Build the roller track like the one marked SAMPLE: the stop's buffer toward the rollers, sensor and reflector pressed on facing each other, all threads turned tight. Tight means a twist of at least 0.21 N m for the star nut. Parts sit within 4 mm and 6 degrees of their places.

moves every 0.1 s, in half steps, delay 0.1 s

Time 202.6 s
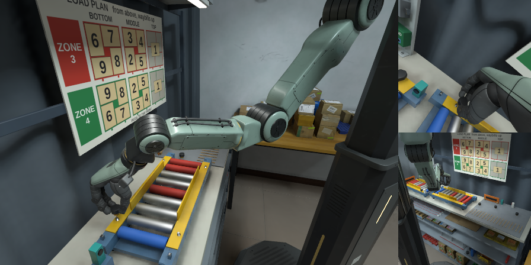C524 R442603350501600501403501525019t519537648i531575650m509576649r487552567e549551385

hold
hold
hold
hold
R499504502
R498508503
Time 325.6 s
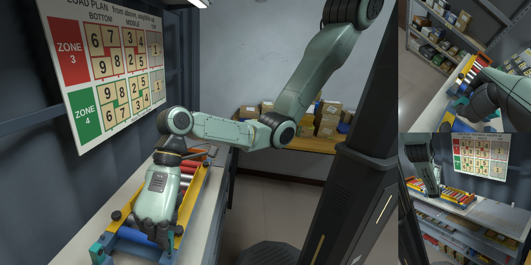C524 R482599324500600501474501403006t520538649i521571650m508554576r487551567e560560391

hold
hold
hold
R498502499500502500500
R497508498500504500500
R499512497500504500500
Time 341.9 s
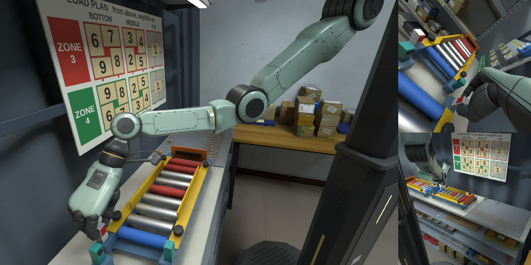C524 R437604335478598505475499403006t521538649i522572650m508555576r487552567e534539390

R500500500502500501500t501506498i501494498
Rt499500500i500499500
Rt500499500i500501500
hold
Rt500499500i500501500
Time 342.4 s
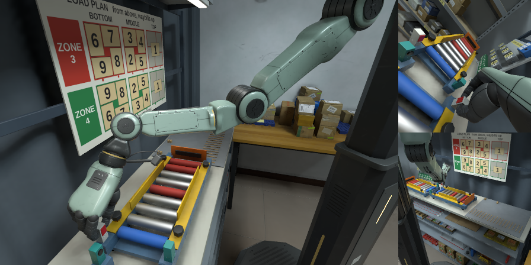C524 R437604335478597506475500403008t521537649i522574650m508555576r487552567e534539390

Ri500501500
Rt500495500i499505500m500500501r500500501
Rt500494500i499507500m500501504r500498505
R500488500t499496500i498506500m500498508r500499506
R502474501i499503500m500498509r500499506
R502462501r500499506
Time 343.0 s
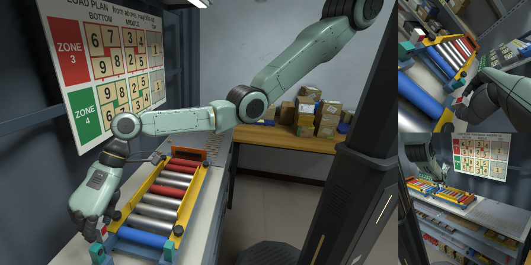C524 R437604335478597506475500403017t520531649i521581650m508554580r487551572e534539390

R500458500498500499500r500498505
R501472503498504496500m500500503r500498504
R501490506497508493500
R502498508497514491500m500500502
R503498509495518490500m500500502
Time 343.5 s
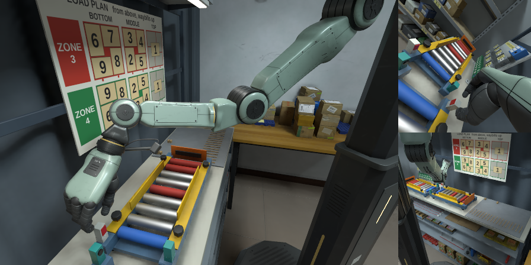C524 R438596336481598505472499404017t520531649i520582650m508552588r487548579e534540390

R506500513494522487500
R506500516495526485500
R506500516495524485500
R506502513494522487500
R505504510495518490500
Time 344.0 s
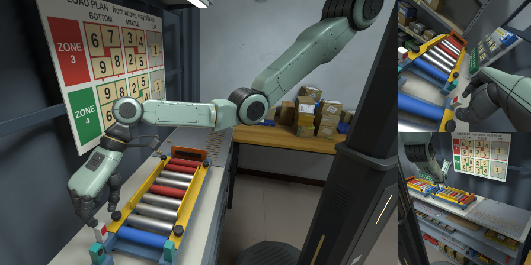C524 R440596339494600502452499412017t520531649i520582650m508552590r487548579e535541392

R503504507497514493500
R502500504498508496500
hold
R500500500
hold
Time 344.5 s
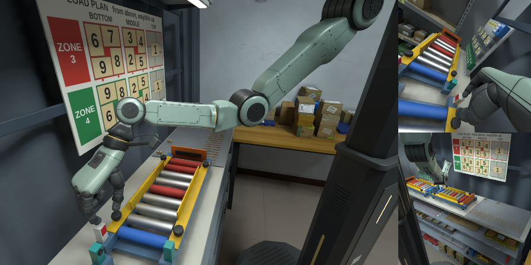C524 R441597341500600499443499418017t520531649i520582650m508552590r487548579e536543393

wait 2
R502506501
R502514501
R502516501
R500516500503500499500
R502520501
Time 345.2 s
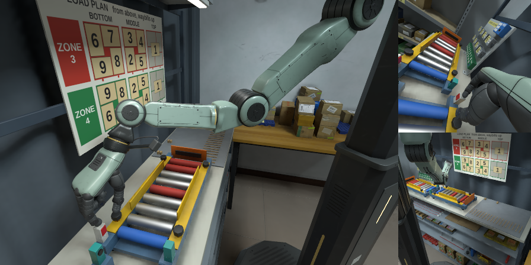C524 R441598341499600499443499418017t520531649i520581650m508552590r487548579e536543393

R502526501
R502532504i499502501
R504536505i499503501
R504536505i499504501
Ri499505501
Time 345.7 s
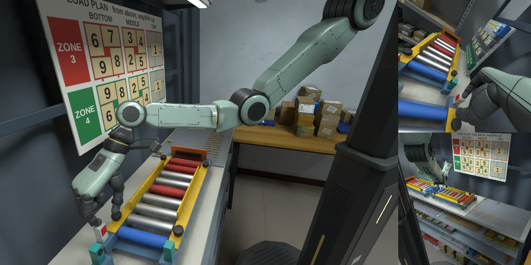C524 R440598340498600498443497418016t520531649i521579649m508552590r487548579e536542393

Ri499506502
hold
R504532505t500498500i498510502
R504516505t500494500i498515502
R504498505t500491500i498520501
